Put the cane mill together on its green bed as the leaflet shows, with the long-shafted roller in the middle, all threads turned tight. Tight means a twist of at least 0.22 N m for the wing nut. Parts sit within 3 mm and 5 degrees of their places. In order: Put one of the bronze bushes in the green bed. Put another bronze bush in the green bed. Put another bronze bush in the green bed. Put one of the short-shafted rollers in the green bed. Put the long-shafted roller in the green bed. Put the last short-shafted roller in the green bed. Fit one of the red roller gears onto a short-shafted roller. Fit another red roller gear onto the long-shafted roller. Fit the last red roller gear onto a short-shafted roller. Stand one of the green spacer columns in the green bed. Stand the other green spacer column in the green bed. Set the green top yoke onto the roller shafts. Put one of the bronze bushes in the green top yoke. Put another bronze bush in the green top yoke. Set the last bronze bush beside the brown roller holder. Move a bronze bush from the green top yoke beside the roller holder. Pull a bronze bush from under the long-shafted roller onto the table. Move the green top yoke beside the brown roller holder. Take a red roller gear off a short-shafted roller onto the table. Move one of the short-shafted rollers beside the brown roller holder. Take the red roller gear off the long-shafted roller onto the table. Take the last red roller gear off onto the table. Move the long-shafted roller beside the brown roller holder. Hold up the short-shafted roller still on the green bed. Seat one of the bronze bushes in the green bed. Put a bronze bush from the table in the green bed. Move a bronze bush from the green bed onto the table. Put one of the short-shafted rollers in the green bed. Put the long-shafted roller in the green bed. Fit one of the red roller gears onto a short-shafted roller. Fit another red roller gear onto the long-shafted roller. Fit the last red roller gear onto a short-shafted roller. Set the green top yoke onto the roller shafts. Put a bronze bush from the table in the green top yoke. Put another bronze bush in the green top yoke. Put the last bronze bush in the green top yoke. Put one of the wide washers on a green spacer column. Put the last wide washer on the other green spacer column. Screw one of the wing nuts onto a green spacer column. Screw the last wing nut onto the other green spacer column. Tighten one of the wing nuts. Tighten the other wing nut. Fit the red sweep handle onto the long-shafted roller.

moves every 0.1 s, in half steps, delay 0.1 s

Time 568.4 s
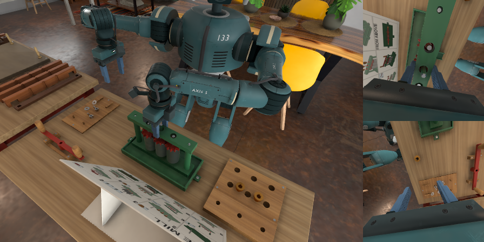C546 R434615421499600499447499415067e401581485 L484629362499600501554500584040e560581356

L500492502
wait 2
L500494502
L500496500
L500500500
L502502500
L502502500
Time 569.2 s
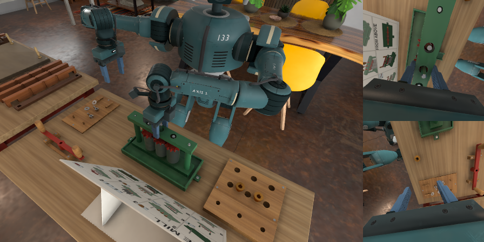C546 R434615421499600499447499415067e401581485 L484630362498600501554500584040e560582356

L502502500500500498500
L500502500e496494502
L500500500e500496500
L500498500e502498500
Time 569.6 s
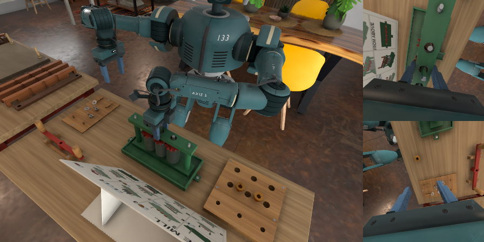C546 R434615421499600499447499415067e401582485 L484632362500600501554500584040e559582356

L500496502500500502500e502498500
Le500500500
hold
hold
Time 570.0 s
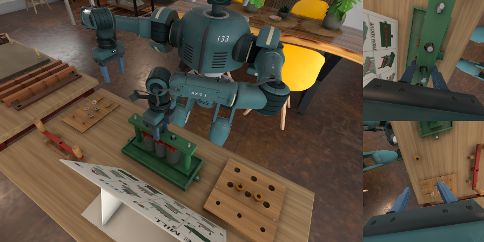C546 R434614421499600499447499415067e401582484 L484632362500600500554500584040e559582356

R502496500500500500477 L500502500500500500511
R506490498 L500500500
R512502498 L502490500
R518522495 L502474500
